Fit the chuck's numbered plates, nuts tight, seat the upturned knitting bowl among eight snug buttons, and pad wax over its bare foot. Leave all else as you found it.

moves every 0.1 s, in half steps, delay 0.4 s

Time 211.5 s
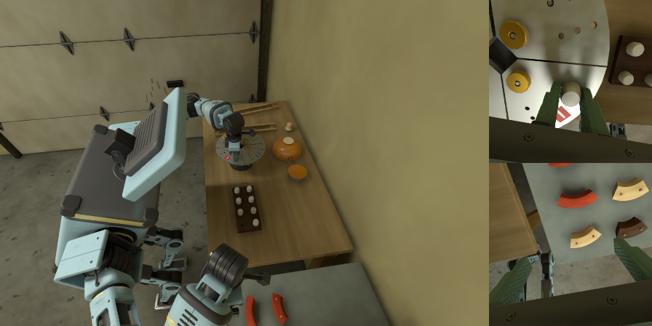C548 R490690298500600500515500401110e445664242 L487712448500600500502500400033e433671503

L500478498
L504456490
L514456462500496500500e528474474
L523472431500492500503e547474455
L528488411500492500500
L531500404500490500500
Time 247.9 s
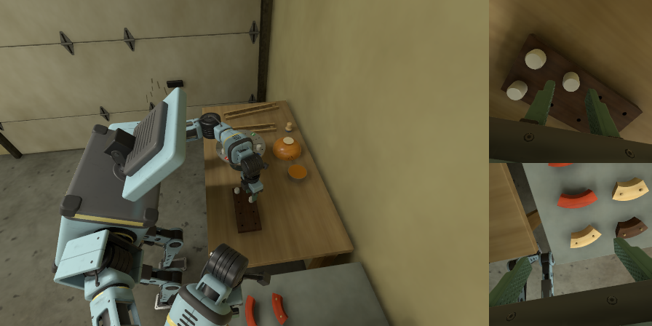C548 R489690298500600500515500401110e445665242 L505730406500600500551500414041e459677468

hold
L500502500500500500460
hold
hold
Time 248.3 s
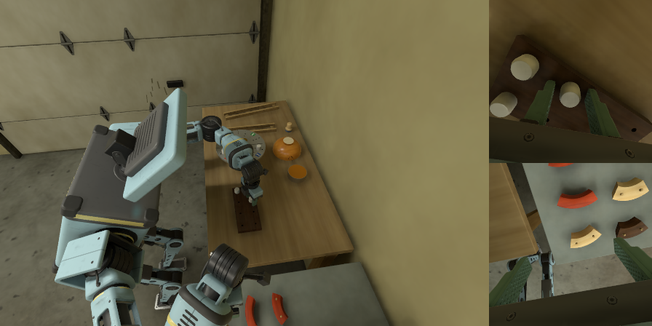C548 R490690298500600500515500401110e445665242 L505739406500600501551500414041e459681468

hold
hold
hold
L500478500
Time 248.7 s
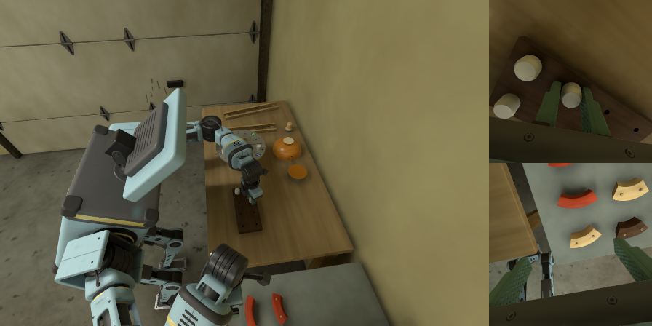C548 R489690298500600500515500401110e445665242 L505739406501600501551500414024e459680468

L501452504
L502426516
L501414533
L504412551e483452532
L504416565500500502500e478452537
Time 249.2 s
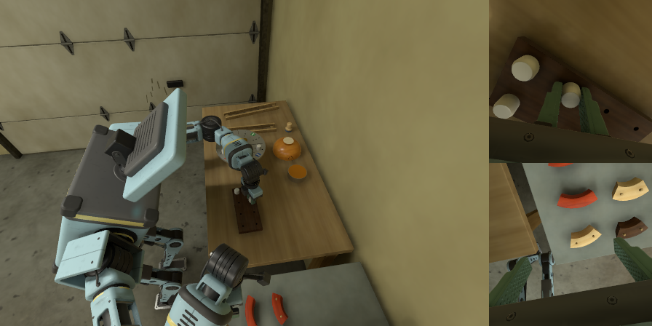C548 R490690298500600500515500401110e445665242 L505737405501600501551500414023e459680468

L505422572
L506428576
L507442586
L508458594
